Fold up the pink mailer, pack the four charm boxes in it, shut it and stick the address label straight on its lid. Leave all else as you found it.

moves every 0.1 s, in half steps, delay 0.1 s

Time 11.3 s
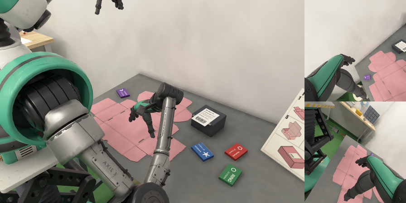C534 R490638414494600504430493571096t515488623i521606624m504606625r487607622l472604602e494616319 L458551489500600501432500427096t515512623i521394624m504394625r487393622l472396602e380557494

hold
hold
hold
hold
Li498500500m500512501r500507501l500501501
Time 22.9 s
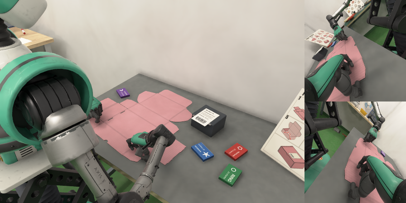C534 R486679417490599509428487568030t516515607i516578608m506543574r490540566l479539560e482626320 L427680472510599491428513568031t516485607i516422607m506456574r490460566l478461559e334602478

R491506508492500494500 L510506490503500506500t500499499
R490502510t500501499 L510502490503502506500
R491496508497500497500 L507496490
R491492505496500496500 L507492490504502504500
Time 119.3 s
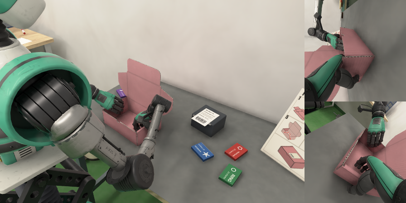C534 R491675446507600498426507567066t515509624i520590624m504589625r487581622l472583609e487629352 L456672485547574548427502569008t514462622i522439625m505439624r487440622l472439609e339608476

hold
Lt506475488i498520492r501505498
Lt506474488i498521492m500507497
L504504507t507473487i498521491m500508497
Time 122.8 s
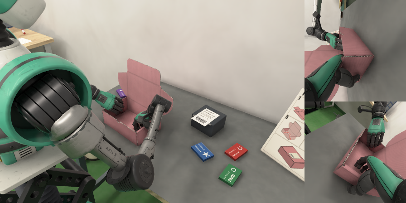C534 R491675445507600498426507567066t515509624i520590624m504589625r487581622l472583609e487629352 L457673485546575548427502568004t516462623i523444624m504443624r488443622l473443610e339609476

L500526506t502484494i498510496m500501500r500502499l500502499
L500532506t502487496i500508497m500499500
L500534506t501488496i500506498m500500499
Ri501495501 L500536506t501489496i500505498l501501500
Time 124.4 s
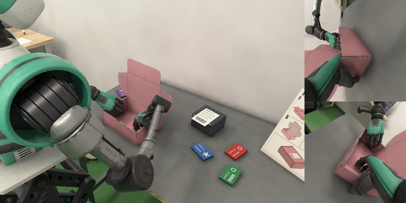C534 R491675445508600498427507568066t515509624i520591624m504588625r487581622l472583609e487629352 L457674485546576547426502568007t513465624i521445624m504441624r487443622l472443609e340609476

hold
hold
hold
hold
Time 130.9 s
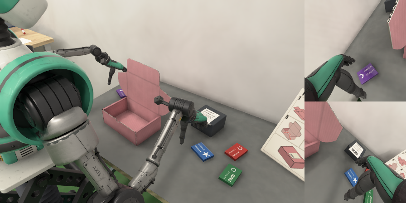C534 R538650418502600502563497577096t515489623i521604624m504604625r487606622l472601604e481630330 L453660538502600500407502462096t515511623i521396625m504396625r488395622l472397603e358602487

R547504495500540500500
R545512496500536500500
R541524497500534500500
R528542498500524497500 L500500500
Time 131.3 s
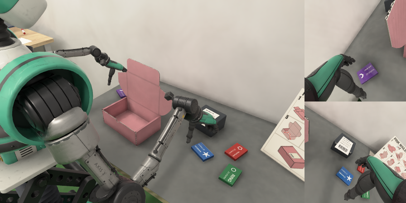C534 R549652417502600501583498555096t515489623i521604624m504604625r487606622l472602604e481632337 L453660539502600501407502462096t515511623i521396625m504396625r488395622l472397603e358602487

R516552499500514497500
R504540499
R501516499
hold
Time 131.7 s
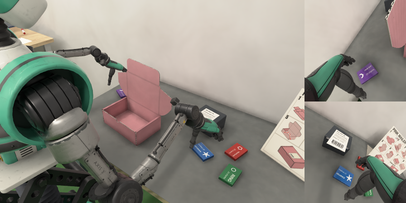C534 R552660417503600501588497547096t515489623i521604624m504604625r487606622l472602604e479633338 L453660539502600501407502462096t515511623i521396625m504396625r488395622l472397603e358602487

hold
R505530517t500507501m500496500r500498500l500497502
R510558532500502500500t500512501i500495501m500491500r500493500l500493504
R509572530t500515501i500492501m500487501r500489500l500490504
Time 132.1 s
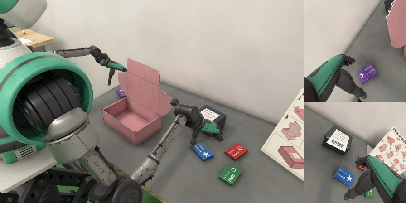C534 R552662418503600501588497547096t515491624i521604624m504603625r487605622l472601604e479633339 L453660538502600501407502462096t515511623i521396625m504396625r488395622l472397603e358602487

R505564517t500512500i500489500m500487500r500489499l501490504
R501546507t500512500i500488500m500488500r500489499l500489502
R500524503t500513500i500488500m500488500r500489500l500489500
R500512500t500514500i500487500m500488500r500487500
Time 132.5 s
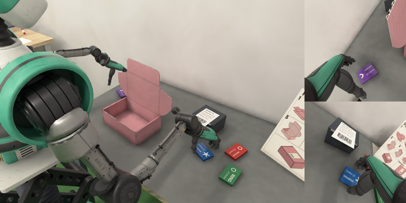C534 R554675422503600501589497546066t515508624i521591625m504587625r487591621l473586610e478634343 L453661539502600501407502462096t515511623i521396625m504396625r488395622l472397603e358602487

R500508500t500499500i500488500m500488500r500488500
Ri500488500m500501500r500488500l499494499
Rt501504499i500499500m500499499r500497500l500499500
Rt501516499i500499500m500499499l500501500
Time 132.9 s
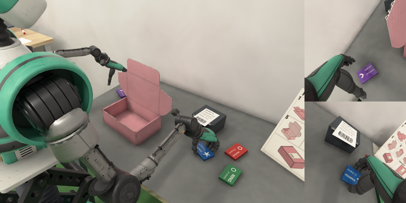C534 R554676422503600501589497546053t515510625i521578626m504578626r487577622l472577609e478634343 L453660539502600501407502462096t515511623i521396625m504396625r488395622l472397603e358602487

Rt502525496i500497499m500495499
Ri500494499
Rt501522496i500490499m500493499l500499500
Ri500489499m500492499l500498500
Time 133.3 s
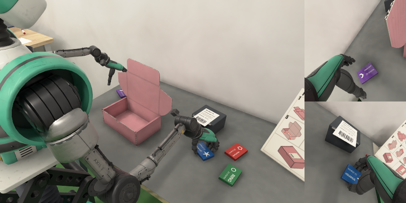C534 R554676422503600501589497546050t516515624i521580625m504580625r487579622l472577609e478634343 L452660539502600501407502462096t515511623i521396625m504396625r488395622l472397603e358602487

Rt499521497
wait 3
L516528494t500491501i500508501m500506500r500505500l500504502
L529558487t500485501i500513501m500511500r500510500l500508504
L530574486t500486501i500512500m500512500r500511500l500506503
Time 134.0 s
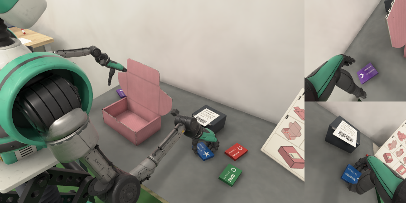C534 R554676422503600501589497546050t516515625i521580625m504580626r487579622l472576609e478634343 L453662539502600501407502462096t515509624i521398625m504397625r488396622l472398603e359602486

L517566492t500489500i500510499m500512500r500511500
L507550496t500488500i500510500m500512500r500511500l500504502
Rt498521496r501498500 L503532497t500488500i500512500m500512500r500511500l500507503
L501516501t500489500i500512500m500512500r500511500l500509502
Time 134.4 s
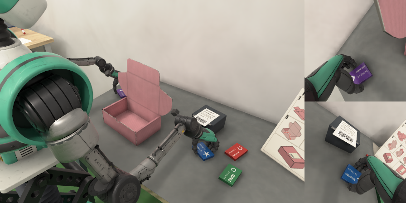C534 R554676422503600501589497546050t516515625i521580625m504579626r487579622l472576609e478634343 L457676536502600500407502462058t515489625i521416625m504415625r488413622l472406607e366608483

L500510500t500502500i500512500m500512500r500512500l500511501
Lt500498500i500501500m500499500r500507500l500512500
Lt500489499i499503499m500499499
Lt501479497i499506499m500500499r500502499
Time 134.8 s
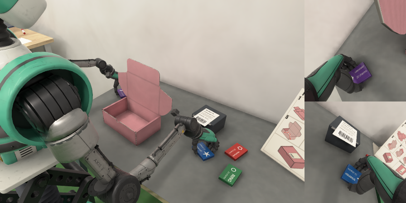C534 R554676422503600501589497546050t515515625i521580625m504580626r488579622l472576609e478634344 L458677537502600501407502462053t515489625i521422626m504422626r488424622l472421609e367608483

Lt501478497i500509499m500504499
Lt501478497i500511499m500506499l500502500
Li500512498m500507499l500503500
Li500512498l500503500
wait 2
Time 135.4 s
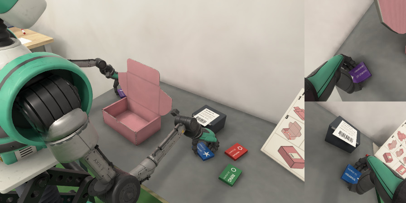C534 R554676422503600501589497546050t515515625i521580625m504580626r488579622l472576609e478634344 L458677536502600501407502462050t515487624i521422625m504422625r488423622l472426609e367608483

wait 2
R500472500
R497438500500496500500
R484408501500488500500
R469404499499478501500m501491498
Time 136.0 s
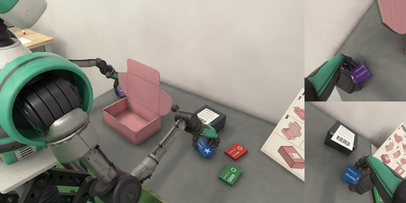C534 R553668422503600501588497548050t514515625i521580625m504580626r488579622l472576609e478634343 L458677536502600501407502462050t515487624i521422625m504423625r488423622l472426609e367608483

R455418498500468503500
R446442495500462503500
R441466495499458501500
R441476495499458501500 L499508499501502499500
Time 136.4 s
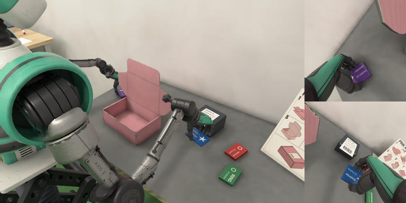C534 R544654421503600502575497566050t514515625i521580625m505580626r488579622l472576609e481632337 L458677536502600501407502462050t515487624i521422625m504423625r488423622l472426609e367608483

R442482496499458501500
R444484495500458503500
R444486495500458503500
R443486498500458503500
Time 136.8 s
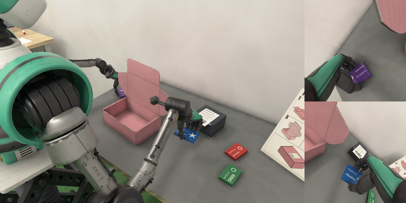C534 R531650420502600502550497587050t514515625i521580625m505580626r488579622l472576609e481630328 L458677536502600501407502463050t515487624i521422625m504423625r488423622l472426609e367608483

R440488503501458501500t501521496
R442488508501458501500
R443490515499458501500
R444490522499458501500
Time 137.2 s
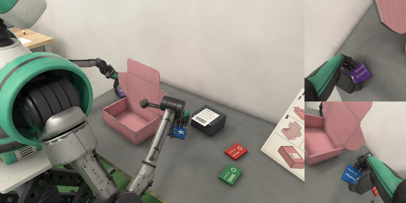C534 R520647421501600503526497596050t514515625i521580625m505580626r488579622l472576609e481628324 L458677536502600501407502463050t515487624i521422625m504423625r488423622l472426609e367608483

R442492532499458501500e513500520
R442492540500460503500t502521496m500491497r499498500
R442494549500460503500
R443496556501460501500 Lt500478497r500502500
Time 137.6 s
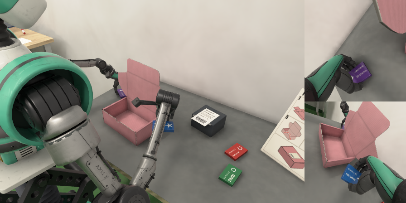C534 R508646427500600502498498600050t514515625i521580625m505580625r488578622l472576609e484628328 L458677536502600501407502463050t515487624i521422625m504423625r488423622l472426609e367608483

R442498564500458500500
R442498567500458500500
R441498569499460501500
R441498569501460501500
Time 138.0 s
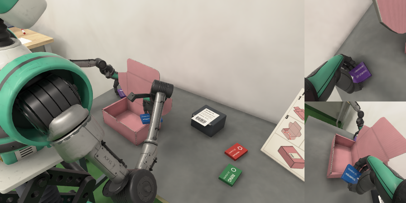C534 R497645440500600502468498595050t515515625i521580625m505580625r487578622l472576609e488628339 L458677536502600501407502463050t515487624i521422625m504423625r488423622l472426609e367608483

R441498569501460501500
R444502569501460501500
R444512569500460500500
R445528564500460500500
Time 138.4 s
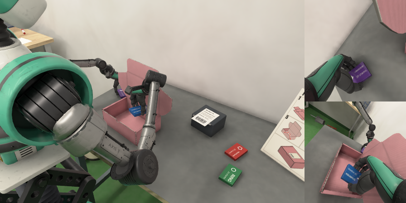C534 R483646456499600502440498580050t515515625i521580625m505580625r487578622l472576609e490626359 L458677536502600501407502463050t515487624i521422625m504423625r488423622l472426609e367608483

R454558551500468500500
R469586534501480501500
R487598515501490501500
R496592504
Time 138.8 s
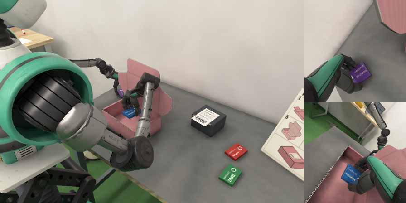C534 R476658463498600501428498569050t515515625i521580625m505580625r487578622l472576609e487626367 L458677536502600501407502463050t515487624i521422625m504423625r488423622l472426609e367608483

R501578499
R501562499
R503538500
R500522500 Lt499478497
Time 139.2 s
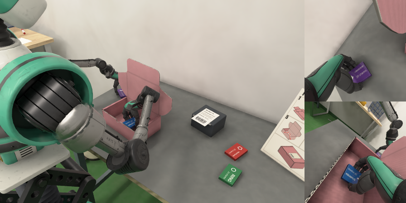C534 R476674464498600502427497568050t515515625i521580625m505580625r487578622l472576609e484628366 L458677536502600501407502463050t515487624i521422625m504423625r488423622l472426609e367608483

R500512500
R500510500
R503508500
hold
hold
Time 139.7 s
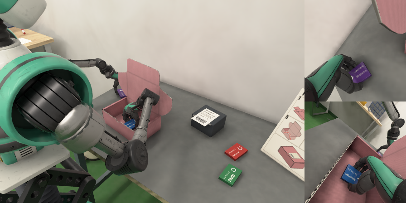C534 R476675464498600503427497568050t516515625i521579625m505579625r487579622l472576609e483628366 L458677536502600501407502463050t515487624i521422625m504423625r487423622l472426609e367608483

R501500501500500500500
hold
hold
Rt499521496m500492499r501497499
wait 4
R500504500t499515498i499493499m500494499r500498500 L499476499
R501508499499500499500t500504500i500498500m500498500r500499500 L496444496
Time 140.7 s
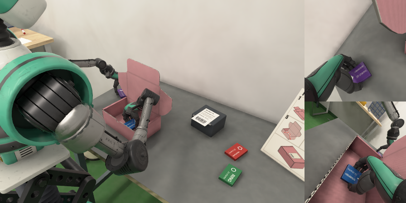C534 R476675464498600503427496569050t515515625i521579625m505579625r488579621l472576609e483628366 L458677536502600501407502463050t515487625i521422625m504422625r487423622l472426609e367608483

Rt500499500i500501500m500501500r500501500l500501500 L489410488500506497500
R501506499t500499500i500502500m500502500r500502500l500502500 L477402472499514499500
R501502499t500498500i500502500m500502500r500502500l500503500 L459410450500524500500
R501496499t500497500i500502500m500502500r500503500l500503500 L445430431499532501500
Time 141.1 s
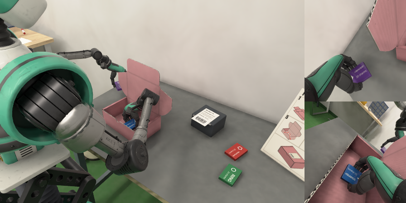C534 R476675464498600502427497569054t516513625i521582625m505581625r488581621l472577609e483628366 L453658531503600502404503471050t514487625i521422625m504422625r487423622l472426609e355602486

R500472500t500492500i500505500m500506500r500506500l500508500 L431450420499538501500
R500440500t499488500i500510500m500511500r500511500l501512499 L428464414497540500500
R501412499500502500500t499486500i500515500m500515500r500514500l501514498 L431472411497540500500t501478496
R506400492499504501500t500485499i500516499m500517500r500513500l500514496 L441476407497542500500
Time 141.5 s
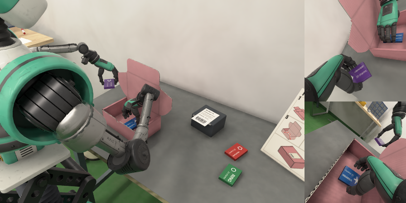C534 R476667464499600502427497569072t515503625i521590626m504590625r487590621l473588609e484628366 L441650517503600501400503494050t514487625i521422625m504422625r487423622l472426609e341596485

R521402478499512501500t500485497i500516497m500517498r500514499l499514494 L467478408497542500500
R537414460499520501500t500484494i500516494m500517495r500518495l500514492 L494484408499542501500e489486500
R552440441500530500500t500485493i500516491m500516492r500516494l500515490 L532488411499540501500e524514508
R562466429500536500500t500488493r500511494 L561492413499540501500e556538513
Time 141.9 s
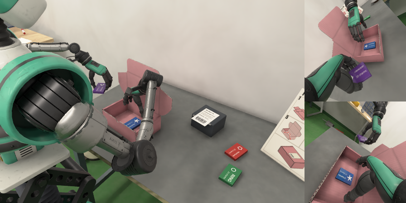C534 R481649458498600502435497576096t515483621i521611621m504613622r487611619l472607601e489626363 L436647498503600501403502522050t514487624i521422625m504422625r487423622l472426609e332590483

R568486420500538500500t498493496r500507496 L582494418497536500500
R568496420499538501500t500497498l499504496 L591498424497534500500
R569500422499538501500 L593498427499532501500
R568500423499538499500e492496418 L593498427500532500500
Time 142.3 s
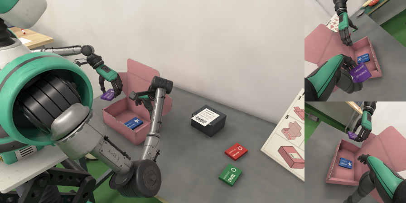C534 R497646440499600503460497592096t515474615i521620615m504620617r487620614l472614595e491626341 L455646480502600498412502548050t514487624i521422625m504422625r487423622l472426609e352601486

R569500422499538499500e487494422 L593504427501530499500
R571500423499538499500e486492426 L588516430501530499500t502478496
R574500426500538500500 L572544442500524500500
R578502431500538500500 L554572458499518499500
